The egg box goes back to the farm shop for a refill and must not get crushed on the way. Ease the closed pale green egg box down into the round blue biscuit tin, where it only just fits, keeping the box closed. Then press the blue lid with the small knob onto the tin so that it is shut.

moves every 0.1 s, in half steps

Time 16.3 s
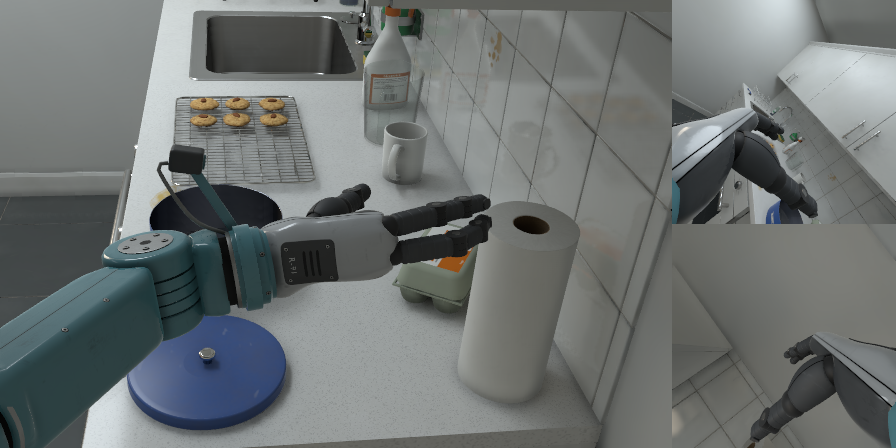C532 R520581392564505577575476439096t515488623i521606624m504606625e443572308 L341574477599497511511497401096t515512623i521394624m504394625e272552386

hold
R500504500e508500497 L500504500
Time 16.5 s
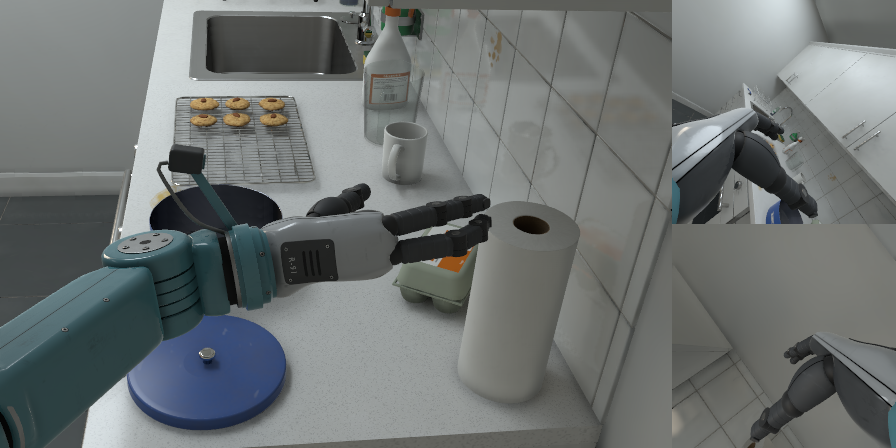C532 R520581393564505577575476439096t515488623i521606624m504606625e443572308 L341574477599497511511497401096t515512623i521394624m504394625e272552386

R500512500e525504493 L500512500e500512500
R500522500e538512488 L500524500e500522500
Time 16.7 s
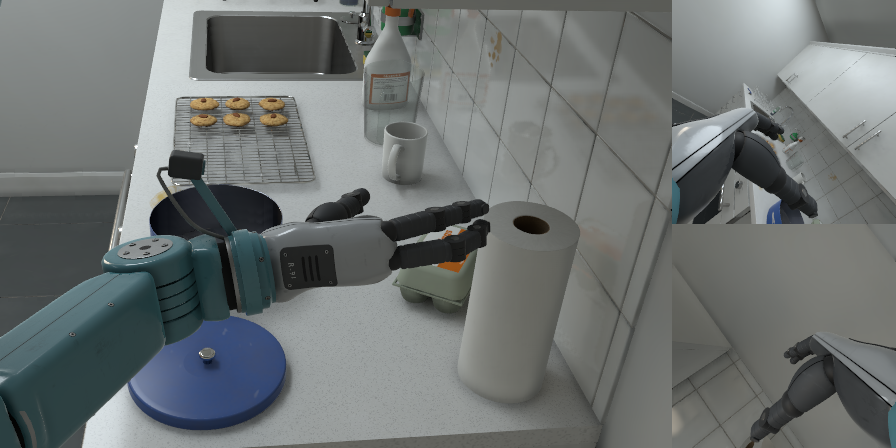C532 R520583393564505577575476439096t515488623i521606624m504606625e446573307 L341575477599497511511497401096t515512623i521394624m504394625e272553386

R501534501e542522490 L500534500e499534501
R500544500e542528492 L500544500e500542500
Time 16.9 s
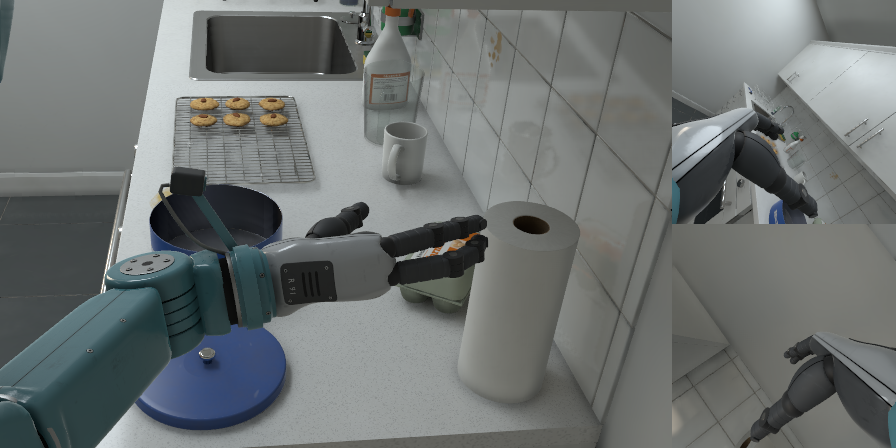C532 R520587393564505577575476439096t515488623i521606624m504606625e450575306 L341580477599497511511497401096t515512623i521394624m504394625e272557386

R500552500e541532497 L500552500e501548501
R500552500e537534498 L500552500e501546501
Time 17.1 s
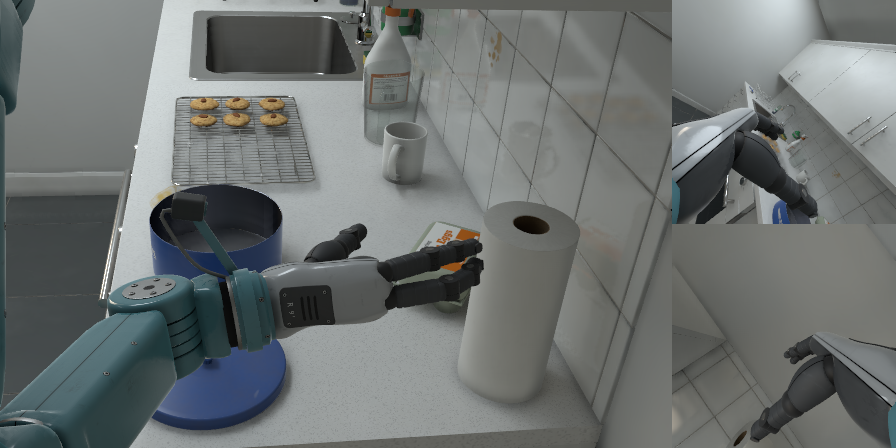C532 R520593392564505577575476439096t515488623i521606624m504606625e454578306 L341586477599497511511496401096t515512623i521394624m504394625e272562386

R500548500e531534499 L500548500e501546501
R500544500e527534500 L500544500e500544500
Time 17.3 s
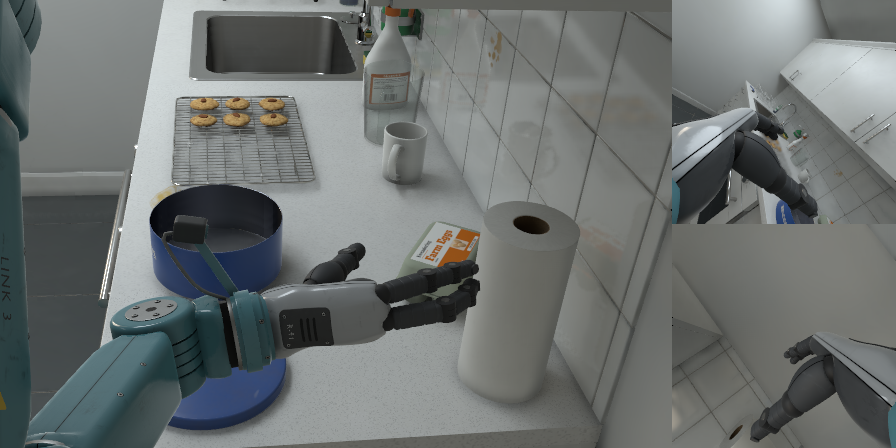C532 R520598392564505577575476439096t515488623i521606624m504606625e458582305 L341591477599497511511497401096t515512623i521394624m504394625e272567386

R500544500e524534500 L500544500e499544501
R501542501e524534500 L500544500e499542501
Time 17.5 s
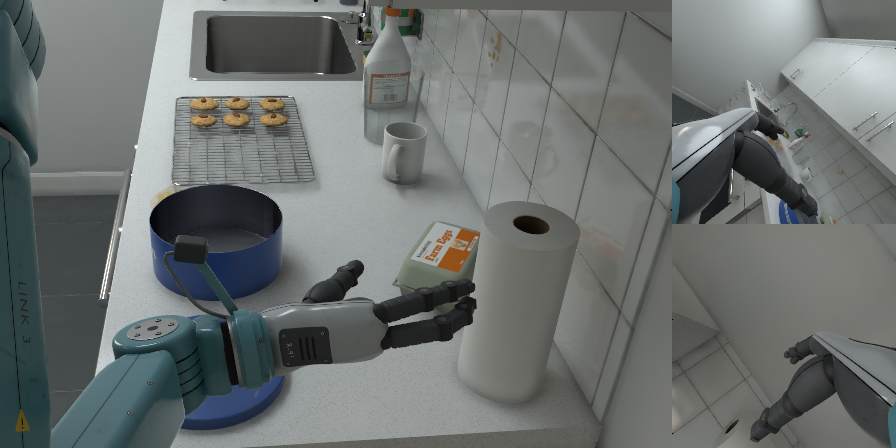C532 R520603392564505577575476439096t515488623i521606624m504606625e460586305 L341595477599497511511497401096t515512623i521394624m504394625e272571386

R501544501e526532502 L500544500e499542501
R500540500e523530502 L500540500e497542500
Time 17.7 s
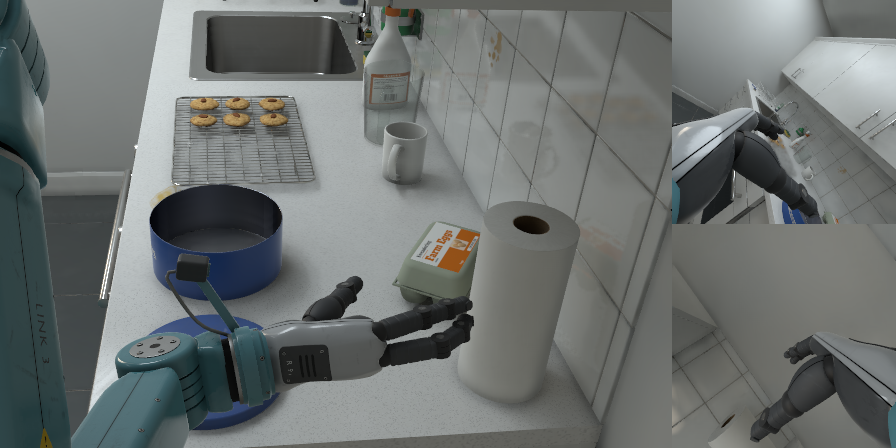C532 R520608393564505577575476439096t515488623i521606624m504606625e463589306 L341600477599497511511497401096t515512623i521394624m504394625e272576386

R500540500e523530502 L500540500e497542500
R500542500e523532502 L500542500e499542501
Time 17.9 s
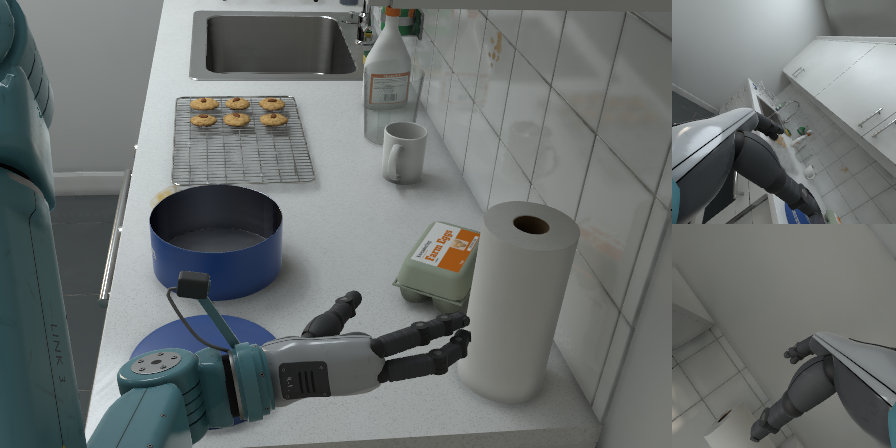C532 R520612393564505577575476439096t515488623i521606624m504606625e465592306 L341604477599497511511497401096t515512623i521394624m504394625e272580386

R499542501e524532503 L500542500e497542500
R500542500e526530505 L500542500e497542500
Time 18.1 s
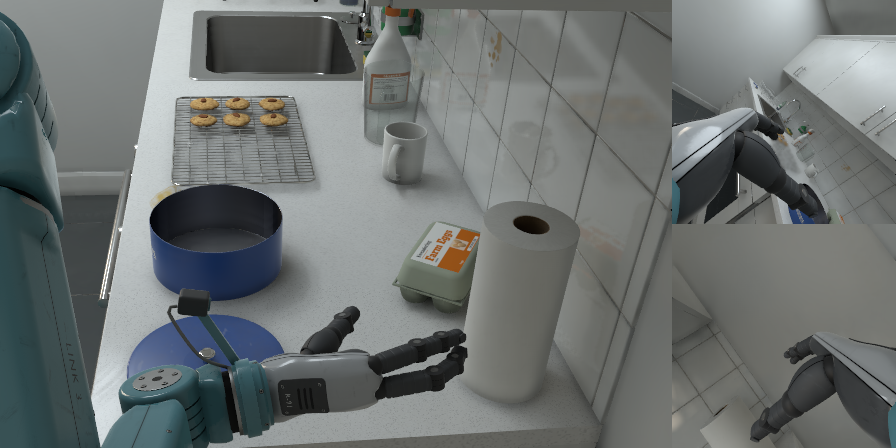C532 R520617393564505577575476439096t515488623i521606624m504606625e468596306 L341609477599497511511496401096t515512623i521394624m504394625e271585387

R500538500e526528505 L499538501e496540502
R500540500e517532505 L500540500e496542502
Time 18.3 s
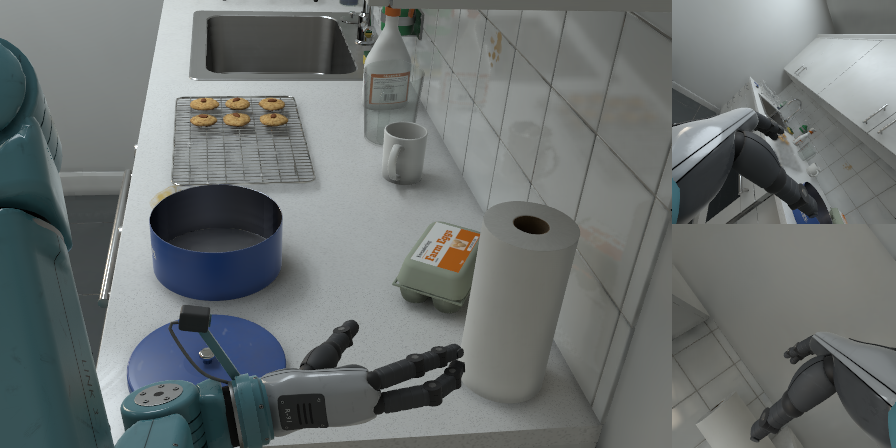C532 R520621393564505577575476439096t515488623i521606624m504606625e471599307 L341613478599497511511497401096t515512623i521394624m504394625e271589387

R500542500e507536504 L500544500e497544500
R500540500e501536501 L500540500e496542502
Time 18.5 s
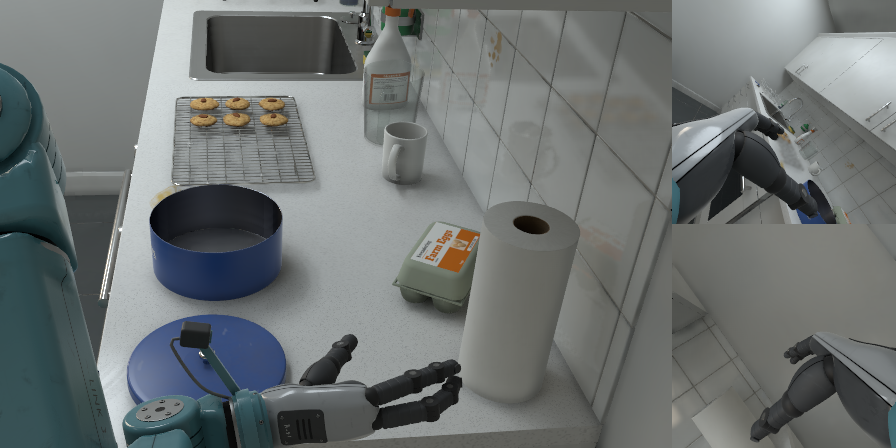C532 R520625392564505577575476439096t515488623i521606624m504606625e472603307 L341618478599497511511496401096t515512623i521394624m504394625e271594387

R500532500e500534500 L500530500e492536500
R500520500e501524499 L500518500e492526500
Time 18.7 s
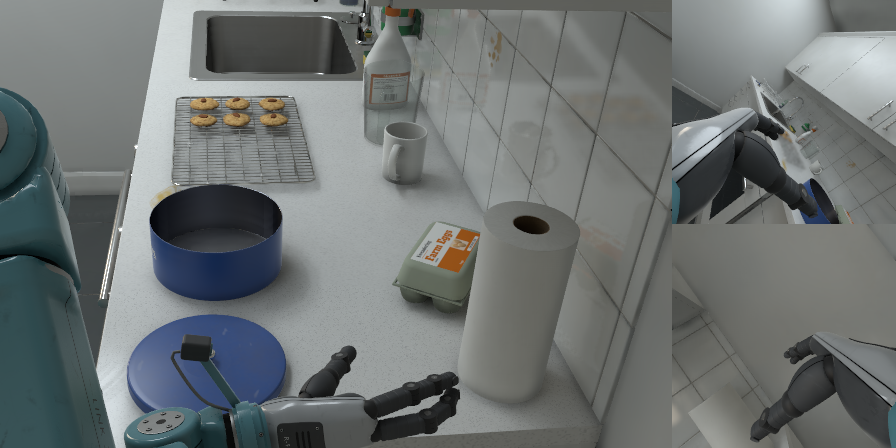C532 R520629393564505577575476439096t515488623i521606624m504606625e472606307 L341621477599497511511496401096t515512623i521394624m504394625e270598387

Re500510500
hold
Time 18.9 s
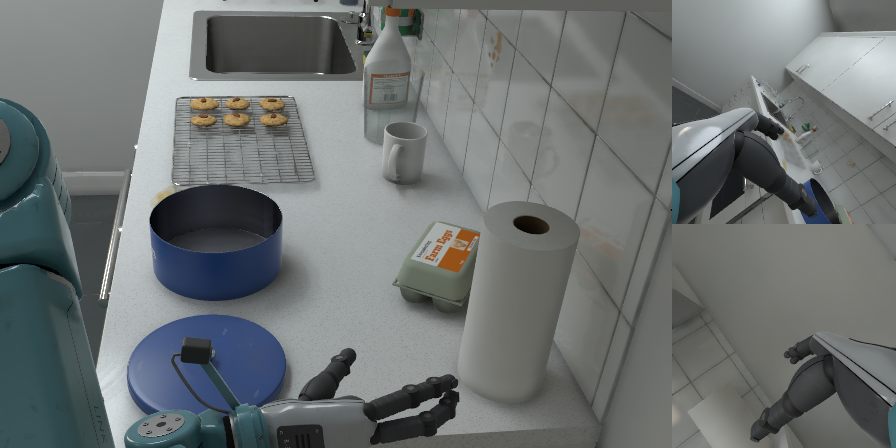C532 R520629393564505577575476439096t515488623i521606624m504606625e472608307 L341621478599497511511497401096t515512623i521394624m504394625e269600387

hold
hold
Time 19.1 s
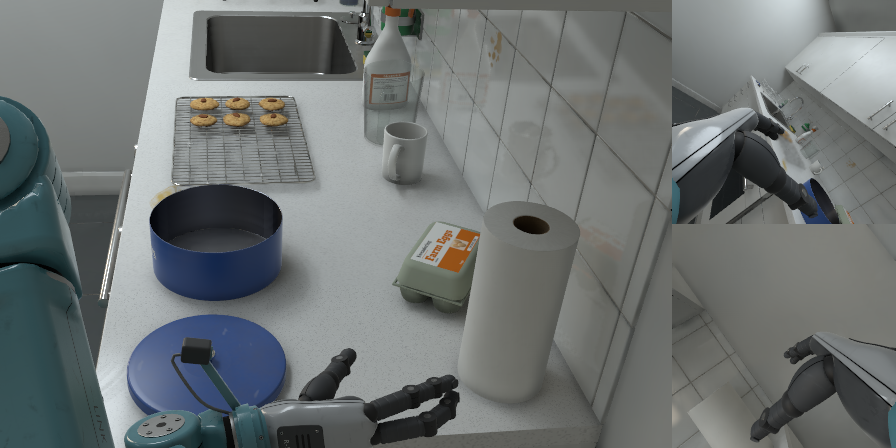C532 R520629392564505577575476439096t515488623i521606624m504606625e472607307 L341621477599497511511497401096t515512623i521394624m504394625e269599387

hold
hold
Rt500497499i500504498m500502499
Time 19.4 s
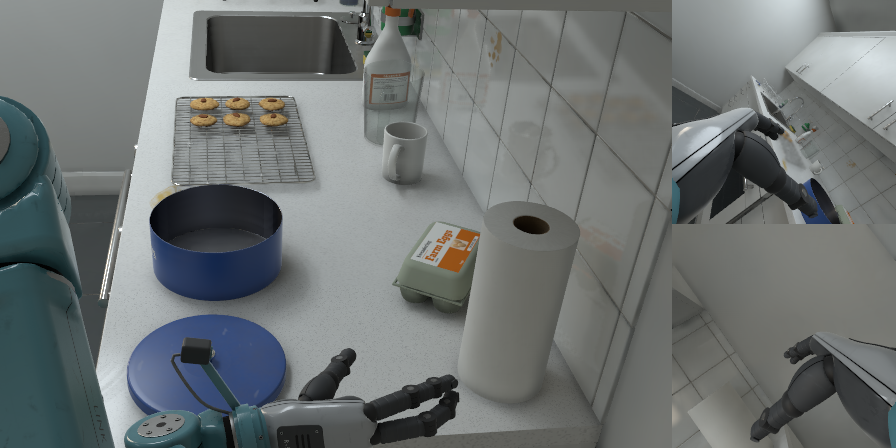C532 R520629393564505577575476439096t515488623i521606624m504606625e472607307 L341621478599497511511497401096t515512623i521394624m504394625e269599387

Rt500489495i500513493m500508495
Rt500482489i500520487m500517489
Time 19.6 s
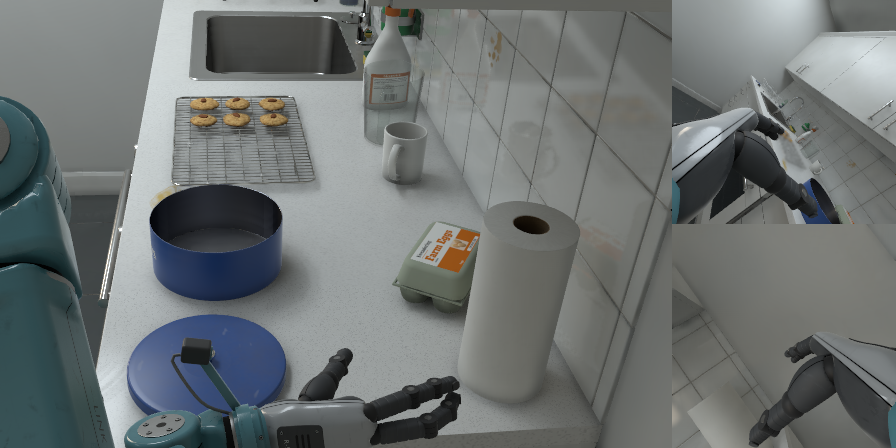C532 R520629392564505577575476439096t515481620i521611622m504611622e472607307 L341621478599497511511497401096t515512623i521394624m504394625e269599387

Rt500481486i500521485m500518487
Rt500486488m500512491
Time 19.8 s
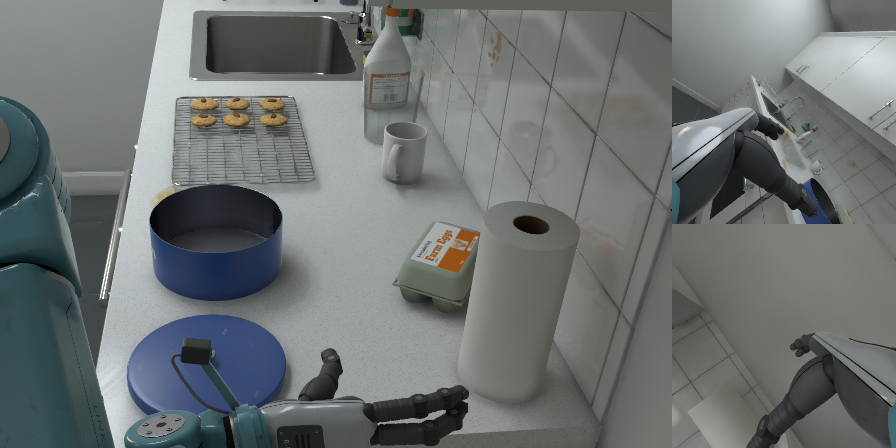C532 R520629393564505577575476439096t515469611i521625612m504624614e472607307 L341621478599497511511497401096t515512623i521394624m504394625e269599387

Rt501492493i500507493m500509493
Rt499497497
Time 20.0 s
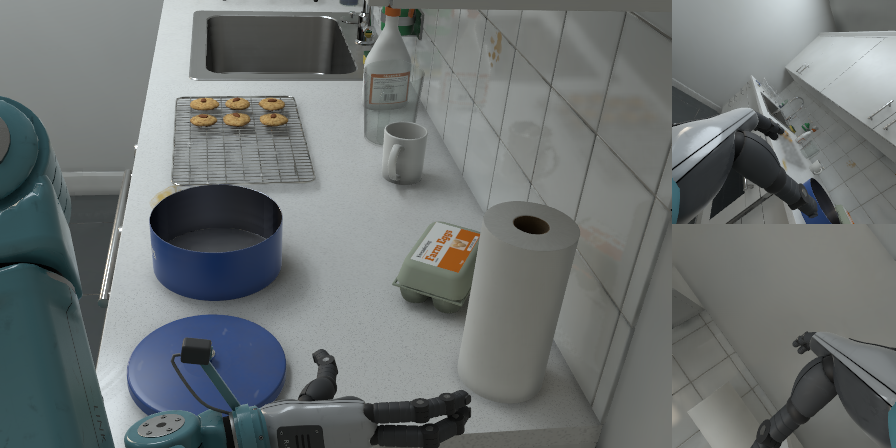C532 R520629392564505577575476439096t516464607i521629608m504628610e472607307 L341621478599497511511497401096t515512623i521394624m504394625e269599387

hold
R500500506t500502502i500496503m500496503
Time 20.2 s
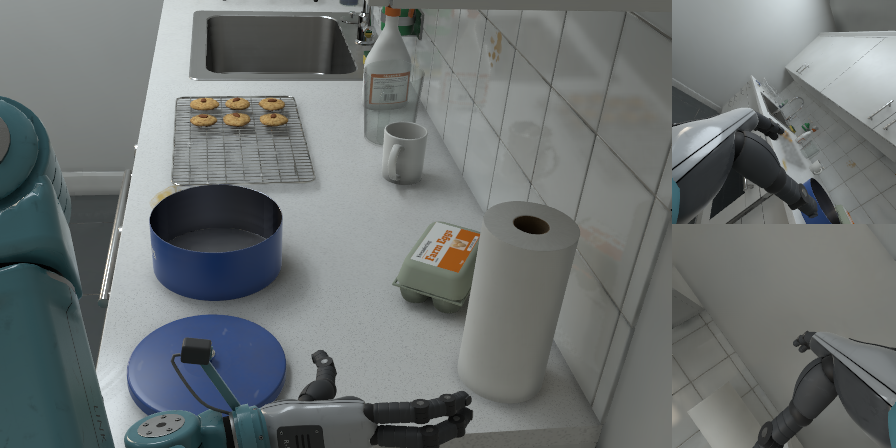C532 R520629393564505577575476439096t514464607i521630607m504630609e472608307 L341621478599497511511497401096t515512623i521394624m504394625e269599387

R497498527495498506500t501504505i500494505m500494505
R494496554489498512500t501505505
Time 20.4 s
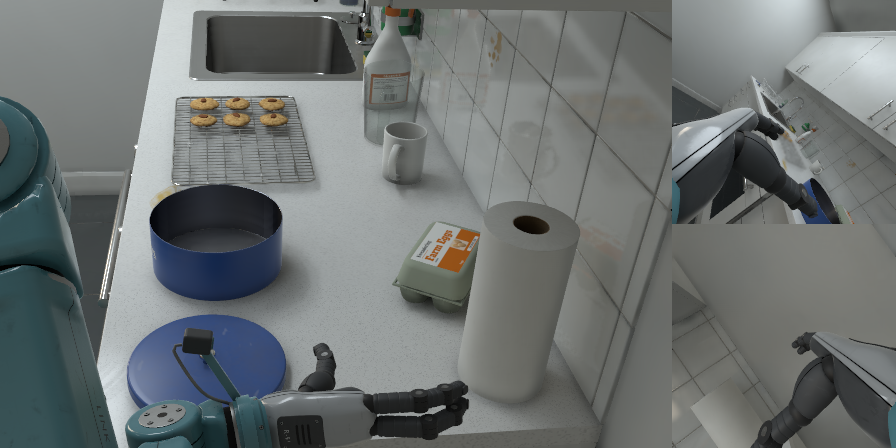C532 R519629396563508577576477440096t515467610i521625611m504625613e472609308 L341621477599497511511497401096t515512623i521394624m504394625e269599387

R491492587484498518500t500505504i500496503m500496503
R489492612480496525500t500502500i500498501m500499500e533562579
